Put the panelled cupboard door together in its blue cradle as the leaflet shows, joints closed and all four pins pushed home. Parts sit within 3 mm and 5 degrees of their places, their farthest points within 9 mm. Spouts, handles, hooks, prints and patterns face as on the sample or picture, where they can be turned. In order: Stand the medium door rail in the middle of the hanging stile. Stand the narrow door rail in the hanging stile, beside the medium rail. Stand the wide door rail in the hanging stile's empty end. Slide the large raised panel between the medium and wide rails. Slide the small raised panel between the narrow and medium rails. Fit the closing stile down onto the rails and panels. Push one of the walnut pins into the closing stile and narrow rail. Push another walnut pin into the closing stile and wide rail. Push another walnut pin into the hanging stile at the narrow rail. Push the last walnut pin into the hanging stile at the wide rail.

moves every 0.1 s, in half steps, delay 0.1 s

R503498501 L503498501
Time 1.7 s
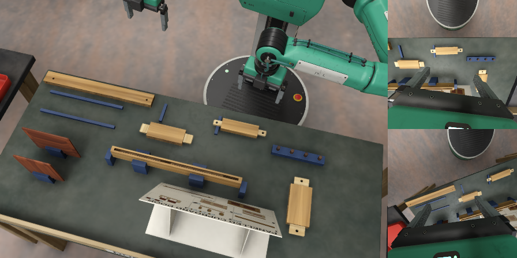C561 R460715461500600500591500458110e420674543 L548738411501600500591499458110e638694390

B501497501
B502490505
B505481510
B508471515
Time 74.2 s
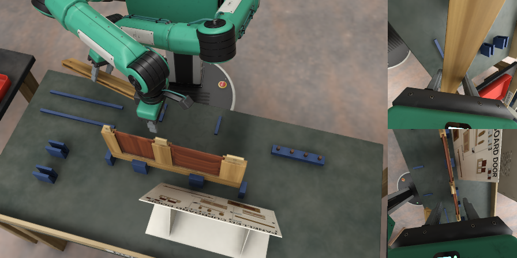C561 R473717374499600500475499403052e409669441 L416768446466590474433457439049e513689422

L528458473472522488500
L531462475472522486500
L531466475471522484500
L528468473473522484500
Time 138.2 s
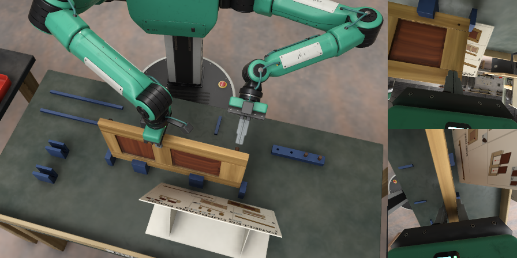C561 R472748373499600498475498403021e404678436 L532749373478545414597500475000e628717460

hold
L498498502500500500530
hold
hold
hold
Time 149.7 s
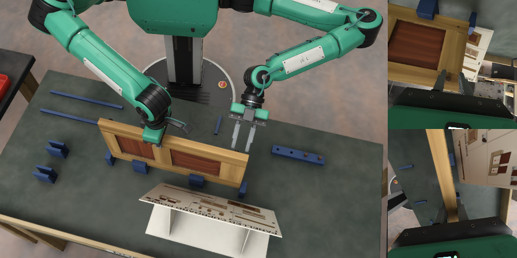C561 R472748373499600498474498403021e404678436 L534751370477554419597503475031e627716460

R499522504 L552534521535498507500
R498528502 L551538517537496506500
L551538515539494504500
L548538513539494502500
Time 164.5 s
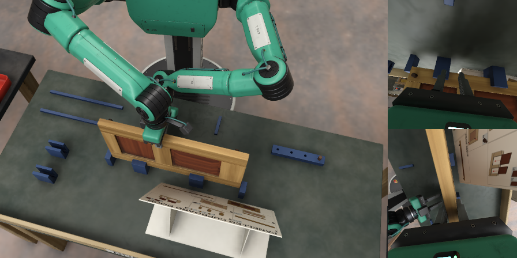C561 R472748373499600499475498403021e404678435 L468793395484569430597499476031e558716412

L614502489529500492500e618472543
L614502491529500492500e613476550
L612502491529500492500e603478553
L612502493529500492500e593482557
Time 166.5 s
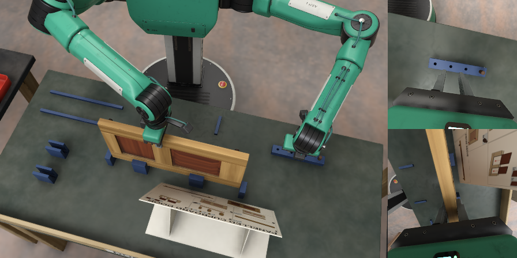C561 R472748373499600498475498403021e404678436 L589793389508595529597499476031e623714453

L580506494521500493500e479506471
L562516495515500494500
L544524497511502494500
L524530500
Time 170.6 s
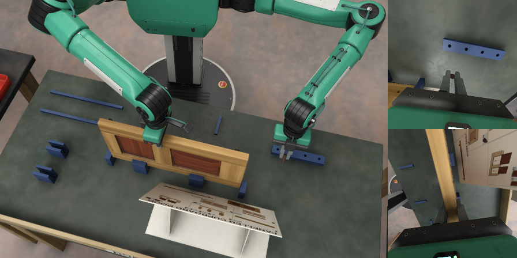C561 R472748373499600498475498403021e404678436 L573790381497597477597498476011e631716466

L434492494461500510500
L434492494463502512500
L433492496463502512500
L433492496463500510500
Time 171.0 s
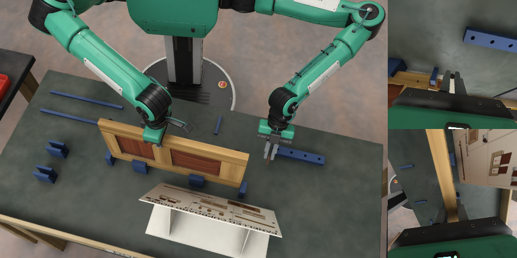C561 R472748373499600498475498403021e404678436 L559788380489586451597498476011e632718468

L433492496461500510500
L434492494461502510500
L434496490461502510500e482518464
L433498486463500510500e479522455
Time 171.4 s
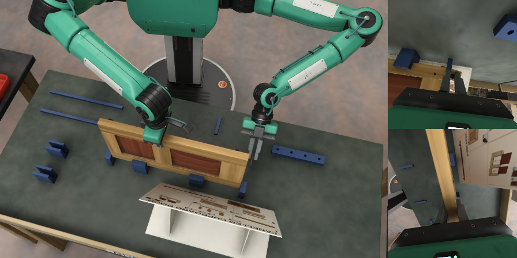C561 R472748373499600499475498403021e404678436 L547787379484571432597499476011e631722465

L436500481467500509500
L446502478473500508500
L461502480481502505500
L476502485488502504500
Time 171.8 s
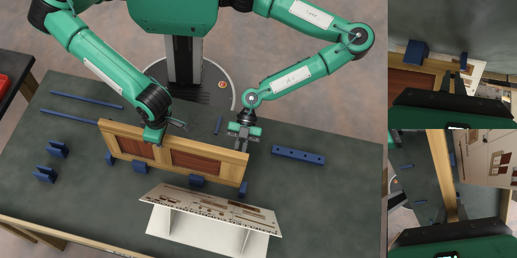C561 R472748373499600499475498403021e404677435 L534788374480552417597500477011e625728455

L489500494494500501500
hold
hold
hold
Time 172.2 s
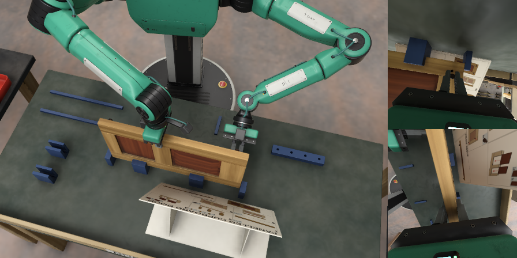C561 R472748373499600499475498403021e404677435 L531788372479547414597500476011e623730452

hold
hold
L500498502
hold
L500498500
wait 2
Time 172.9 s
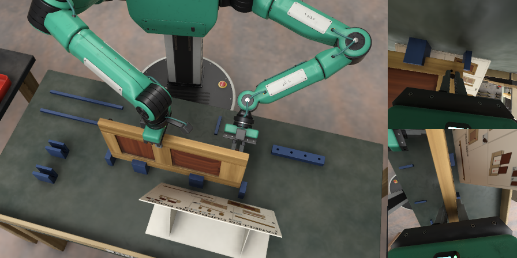C561 R472748373499600498475498403021e404677435 L532788372479547414597500476011e623730452

L498502500
L496506499502500500500
L495510495504502499500
L495512491504502499500
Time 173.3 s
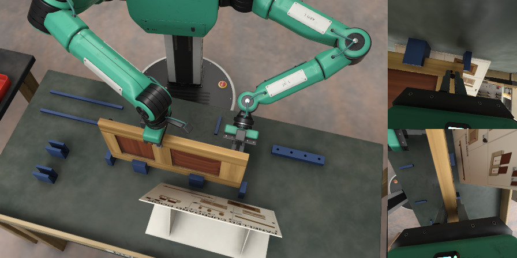C561 R472748373499600498475498403021e404677435 L531789372479548415597500476011e623730452

L497510490
L496506488502500500500
L494500489
L495498491e492490487
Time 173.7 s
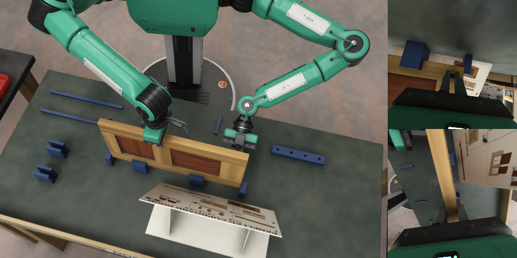C561 R472748373499600498475498403021e404677435 L531792369479550416597500476011e622731450

L497498494e490494489
L497498494
hold
hold
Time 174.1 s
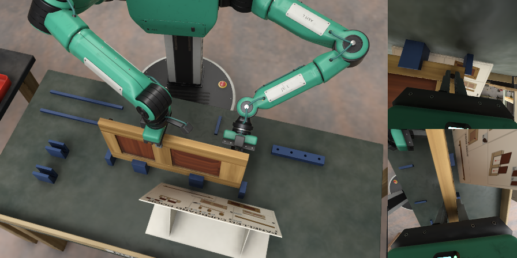C561 R472748373499600498475498403021e404678435 L531792368479550416597500475011e621730449

R500502502500500500530 L497498494500500500510
hold
hold
hold
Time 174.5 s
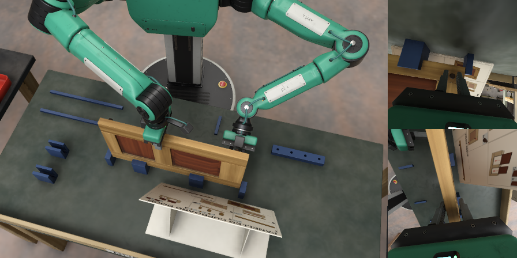C561 R472749373499600498475498403045e404678435 L530792367478550416597500475021e621729449

hold
hold
L501498504
L502500514496500501500
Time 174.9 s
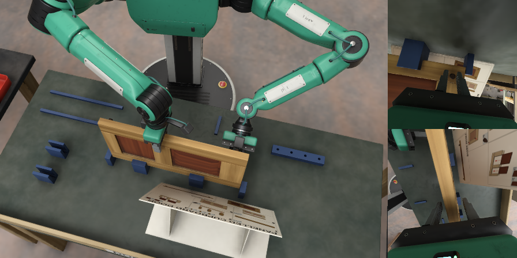C561 R473749373499600498475498403051e404678435 L530792367478550416597500475021e621729449

L504502526
L507502531496500501500
L504500528494500501500
L502500516
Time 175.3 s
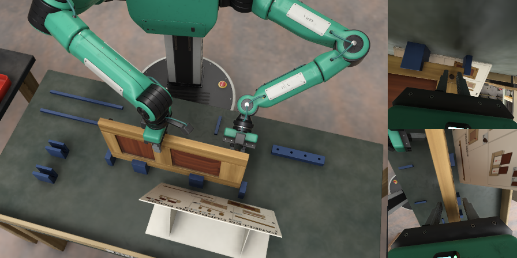C561 R473749373499600498475498403051e404678435 L531792372478548415597500475021e623731452

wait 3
L498498502
hold
hold
R496500503 L498500502
hold
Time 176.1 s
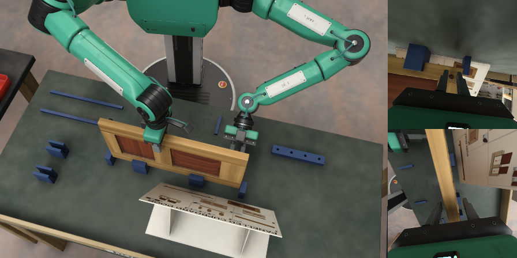C561 R473749373499600498475498403051e404678435 L532793373478547414597500475021e624732453

L498498502
hold
hold
L498498502500500498479
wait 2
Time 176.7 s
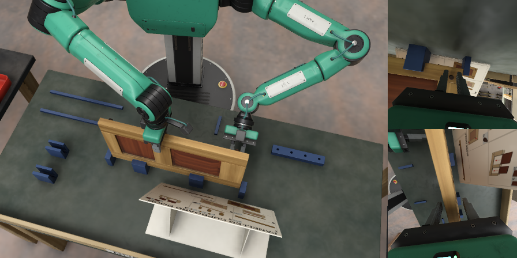C561 R472749373499600498475498403051e404678435 L532793373478547414597500475012e623732453

hold
L498496498
L497494494
L497494490
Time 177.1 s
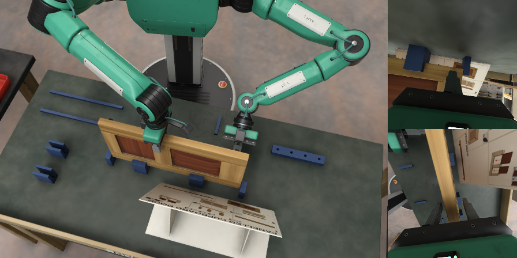C561 R472749373499600498475498403051e404678435 L532793373478547414597500475000e623732453

L496494488
L496496484
L494496477
L491498469498500500500e487494480
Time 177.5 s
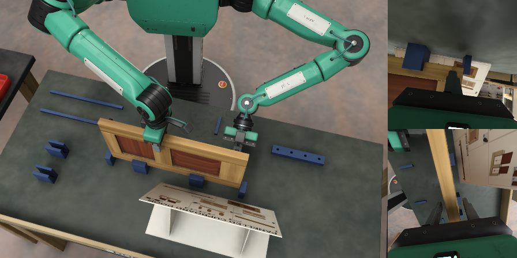C561 R473749374499600498475498403051e404678435 L531792372478547415597500475000e623732452

L490498463
L490498459
L490498457
L492498459496500499500
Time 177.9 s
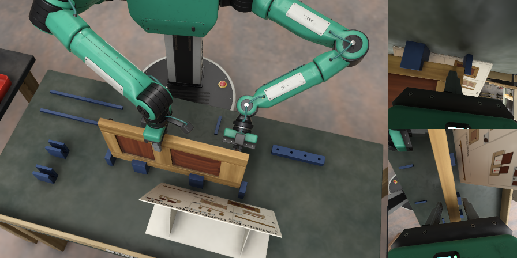C561 R473749374499600498475498403051e404678435 L531792369478547415597500475000e621731450

L494498462
hold
R497502496 L494498462496498501500
L495498466
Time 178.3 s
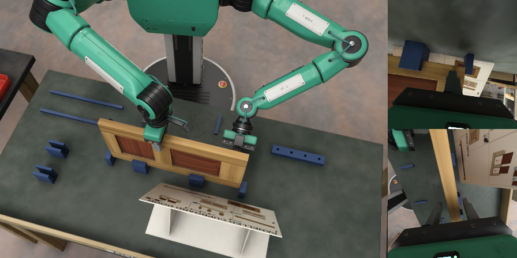C561 R473749374499600498475498403051e404679435 L530792369478547415597499475000e621731449

L496498476498498500500
L498498484
L497498490500500500500
L499498492
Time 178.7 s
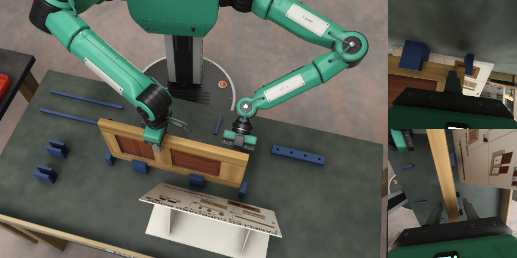C561 R472749373499600498475498403051e404679435 L530792369478547415597500475000e621732449

hold
hold
hold
L497498492
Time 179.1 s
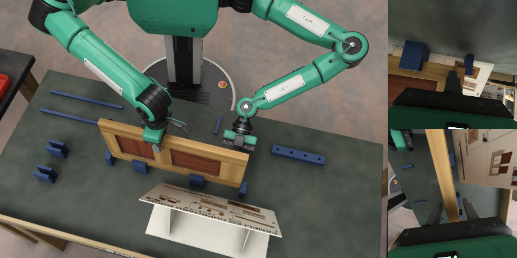C561 R472749373499600498475498403051e404678435 L530792369478548415597500475000e621732450

R498494502 L498498498498500498540
R498482502 L501496506498500498540
R498464502 L509490521500504500540
R497444505 L516482540502512500529e531484542
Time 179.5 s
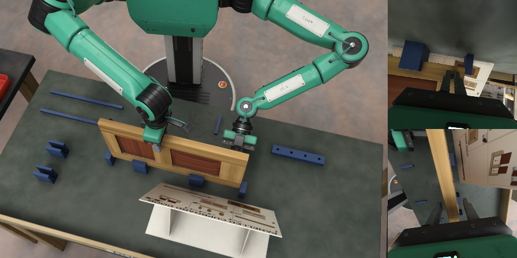C561 R472748373499600498475498403051e404678436 L530792369478547414597499475021e622732450

R490426512 L523468547502522500500e544474564
R479418519 L527458544502532500500
R462422530e470462531 L530454538502536500500
R445430539498502500500 L529452530500534500500
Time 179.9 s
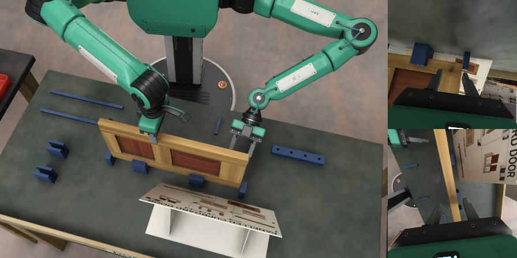C561 R471736374499600498475498403051e402672440 L534788376469548418593500464050e630727463

R434440546 L521458521498530500500
R432452547 L514470512498520500500
R443462539500500500500 L509482505500512500500
R461474526
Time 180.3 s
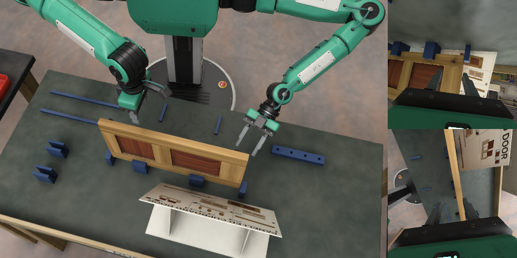C561 R458721384499600497474497404051e390664449 L540779382450548428582500442050e636723477

R478486515 L500496502
R491494507
R497498505
hold
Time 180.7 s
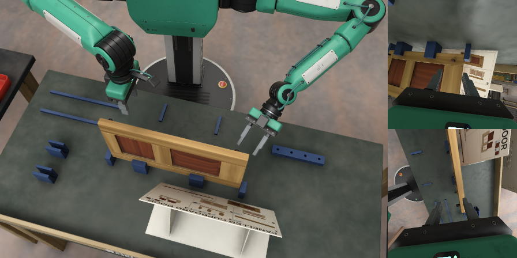C561 R453718387499600497474497404051e385663452 L541778382448548430580500441050e636722478

hold
hold
hold
hold
